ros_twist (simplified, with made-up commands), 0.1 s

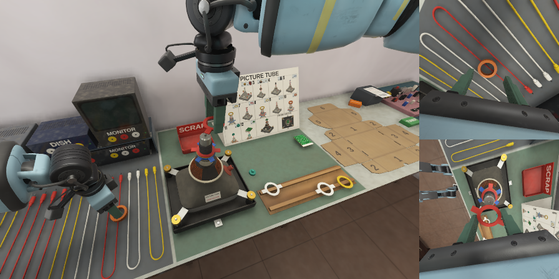R 499 -12 323, -1 0 -100, 96 29 -1, 51. L 413 300 60, 0 1 -100, 67 74 1, 67. Base. Head 0 44. Camera 195 0 555, 72 0 -70, -1 -100 0

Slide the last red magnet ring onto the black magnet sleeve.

right_twist: {linear: {x: -0.018, y: 0.102, z: -0.059}, angular: {x: -0.07, y: 0.03, z: 0.15}}
right_gripper: {position: 0.039}
left_twist: {linear: {x: 0.000, y: 0.000, z: 0.000}, angular: {x: 0.00, y: 0.00, z: 0.00}}
left_gripper: {position: 0.067}
cmd_vel: {linear: {x: 0.000, y: 0.000}, angular: {z: 0.00}}
head: {pan: 0.00, tilt: 0.00}
